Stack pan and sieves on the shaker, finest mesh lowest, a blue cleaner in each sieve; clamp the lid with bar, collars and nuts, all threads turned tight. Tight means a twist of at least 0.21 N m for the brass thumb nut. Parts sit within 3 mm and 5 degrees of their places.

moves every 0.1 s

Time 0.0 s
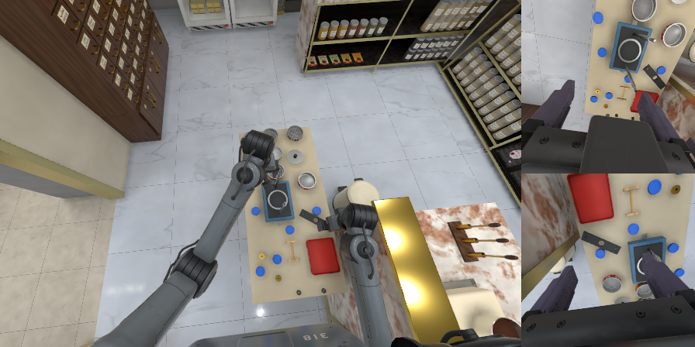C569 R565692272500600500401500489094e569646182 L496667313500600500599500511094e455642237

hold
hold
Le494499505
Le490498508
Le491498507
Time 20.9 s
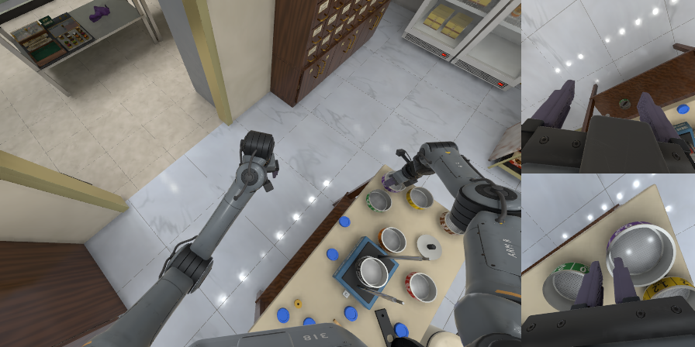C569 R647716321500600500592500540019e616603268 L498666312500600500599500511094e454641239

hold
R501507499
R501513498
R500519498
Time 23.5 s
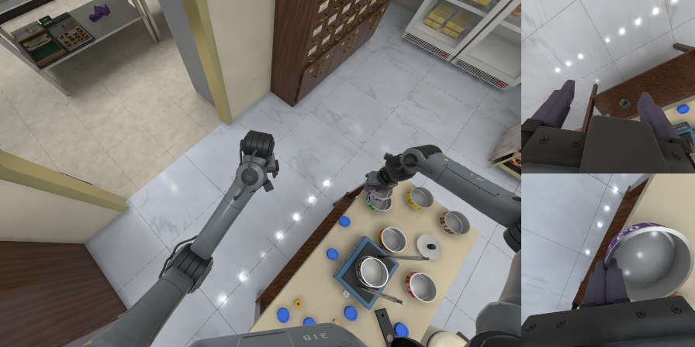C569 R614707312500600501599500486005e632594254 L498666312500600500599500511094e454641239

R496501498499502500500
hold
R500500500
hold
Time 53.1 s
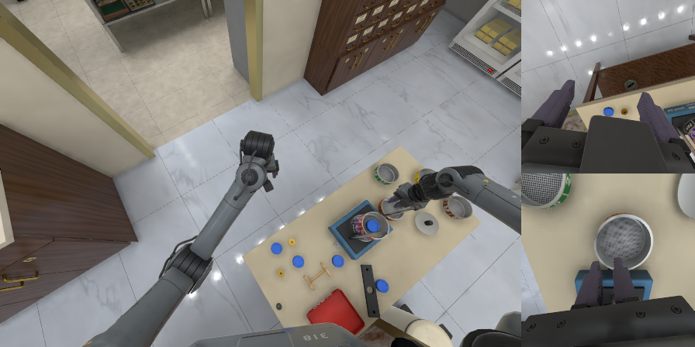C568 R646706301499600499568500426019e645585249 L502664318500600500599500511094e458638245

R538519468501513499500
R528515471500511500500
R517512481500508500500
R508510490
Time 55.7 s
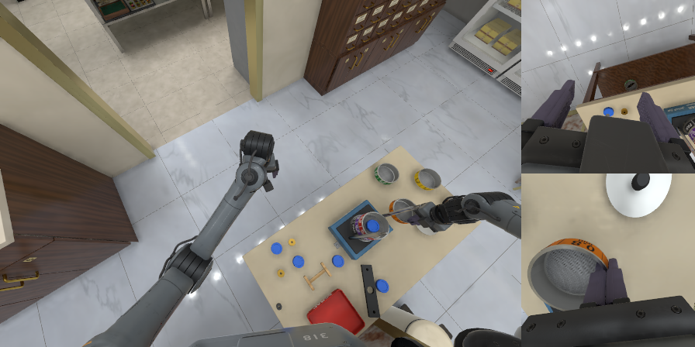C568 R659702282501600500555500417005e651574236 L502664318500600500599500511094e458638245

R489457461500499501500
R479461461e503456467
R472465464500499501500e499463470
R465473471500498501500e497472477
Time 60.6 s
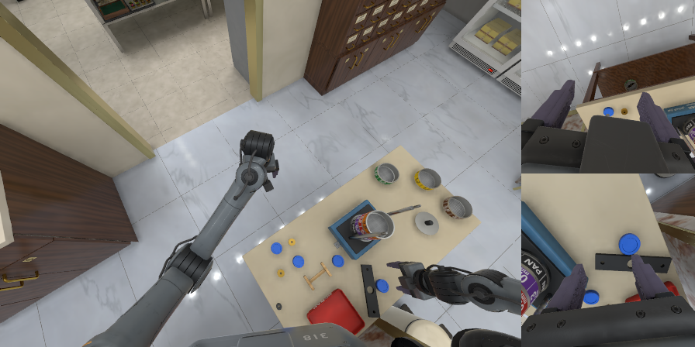C568 R625701233500600500518500402066e653560223 L502663318500600500599500511094e458638245

R502543473500519500500
R501534478500515500500
R501523486500509499500
R501515494500504499500
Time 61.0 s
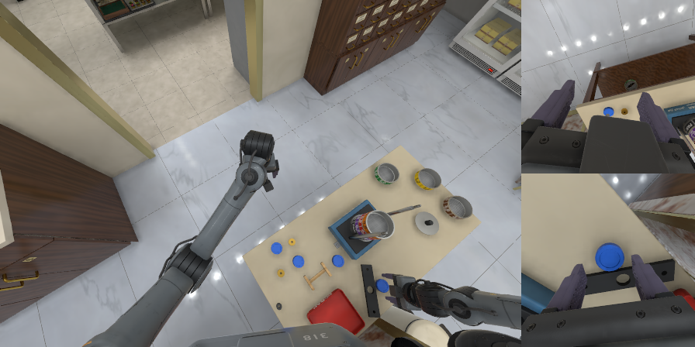C568 R626716223500600500495500400066e652575229 L502663318500600500599500511094e458638245

R500507499
hold
R500500500
hold
hold
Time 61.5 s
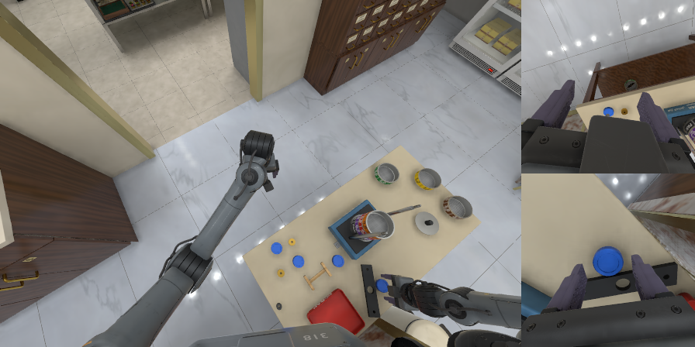C568 R626718223500600500494500400066e651577229 L502663318500600500599500511094e458638245

R500504500500500501500
R500508500
R499512500
R500513501500500500471
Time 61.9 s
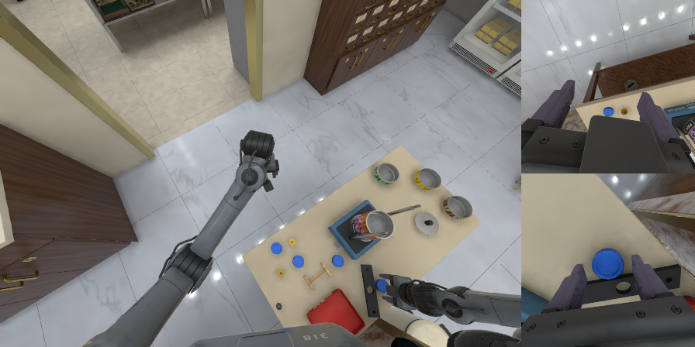C568 R626722223500600500494500400066e651580230 L502663318500600500599500511094e458638245

R500509500
R500505500
R500502500
hold
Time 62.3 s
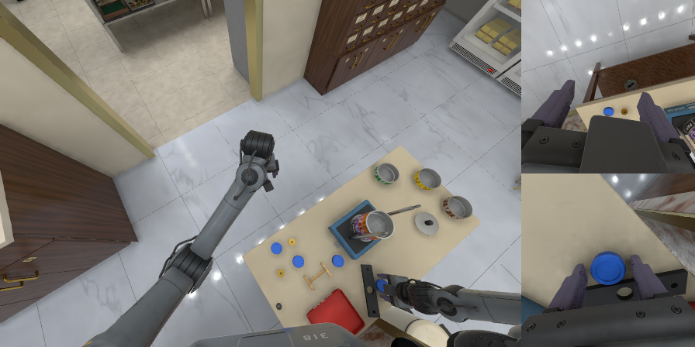C568 R626724223499600500494500400056e650582231 L502663318500600500599500511094e458638245

hold
hold
hold
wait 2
R500494500
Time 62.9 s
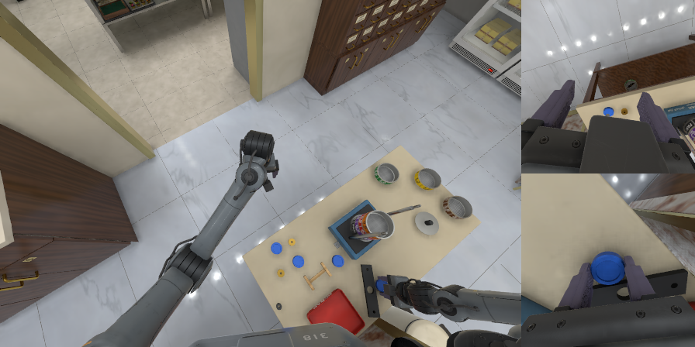C568 R626724223499600500494500400046e650582231 L502663318500600500599500511094e458638245

R500486501
R500477506
R499468513500501500500
R497459523500502500500
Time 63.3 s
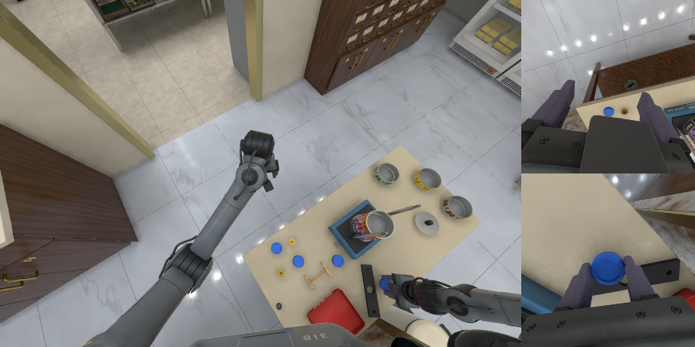C568 R626714226500600500493500400046e652573228 L502663318500600500599500511094e458638245

R495452532500503500500
R495448536500503500500e501458478
R495447537500503500500
R493449539499504500500
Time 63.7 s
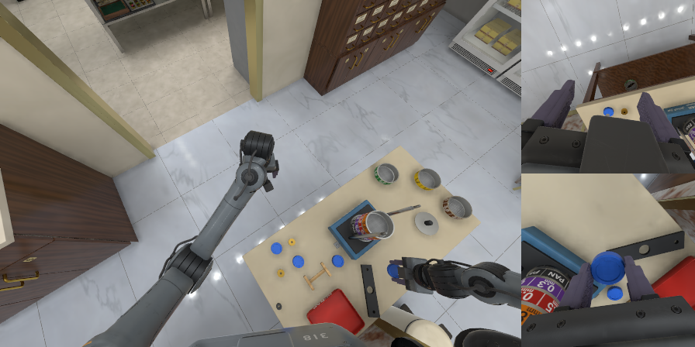C568 R623692241500600501489501401046e652555219 L502664318500600500599500511094e458638245

R492454543499505500500
R489463548500504500500
R485474551500503500500
R482488552500503500500
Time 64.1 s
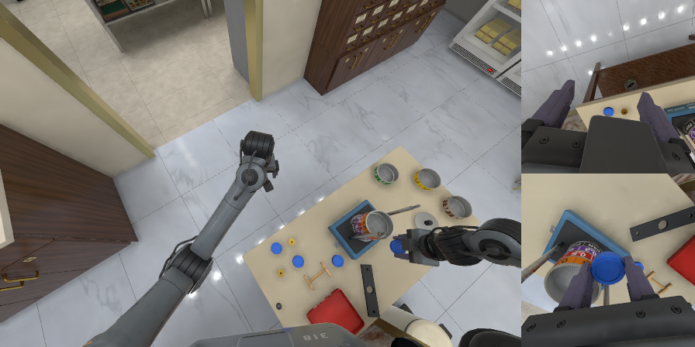C568 R618675261500600500483500401046e652554220 L502664318500600500599500511094e458638245

R481499549
R485508536500501500500
R491515522500501500500
R496521509
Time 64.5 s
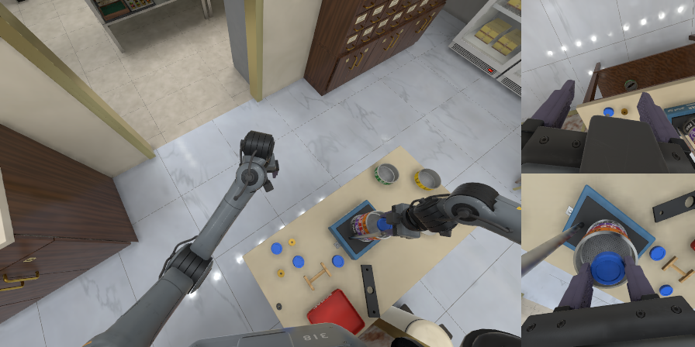C568 R612678277500600500481500402046e652566232 L502664318500600500599500511094e458638245

R499524502
R500521500
R500516500
R500508500
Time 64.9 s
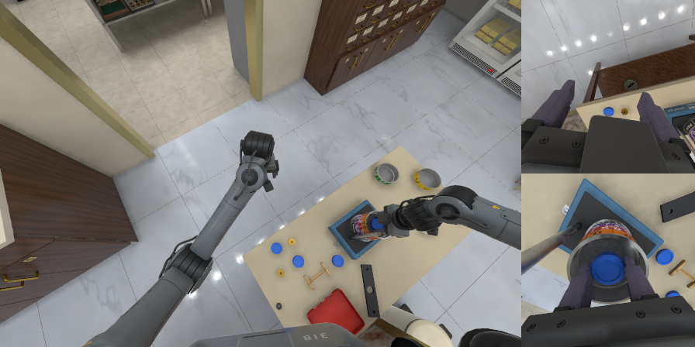C568 R612687278500600500481500402046e651571235 L502664318500600500599500511094e458638245

R500502500
hold
hold
R500500500500500500510
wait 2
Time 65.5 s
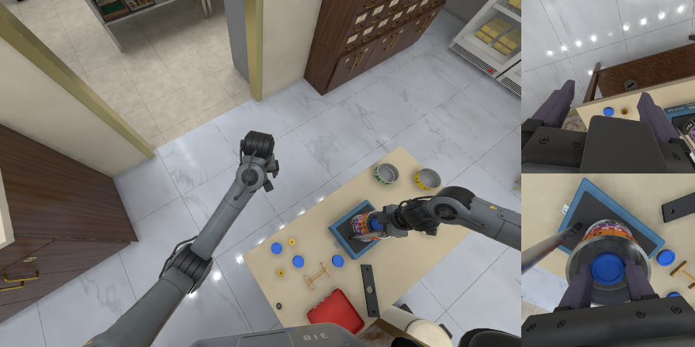C568 R612688278500600500481500402046e651571235 L502664318500600500599500511094e458638245

hold
hold
hold
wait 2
R500493500
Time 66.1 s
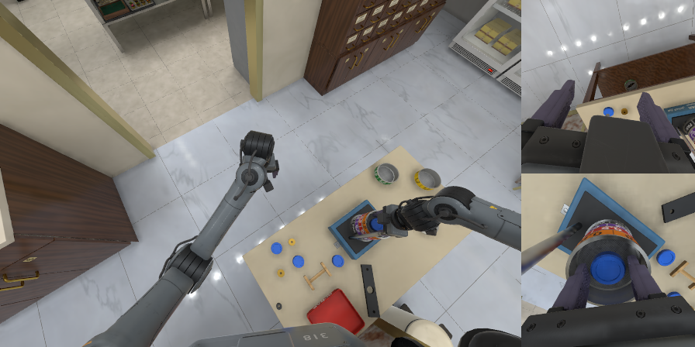C568 R612687278500600500481500402056e651571235 L502664318500600500599500511094e458638245

R500486500
R501482500
R501479498500499500463
R505480491500494500500
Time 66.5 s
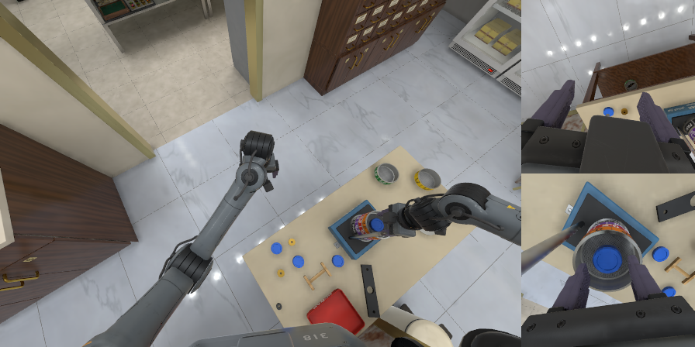C568 R612679277500600500482500402056e652567233 L502664318500600500599500511094e458638245

R512484483500488500500
R523490477499480500500
R533496476499474500500e501475471
R543503481500470500500
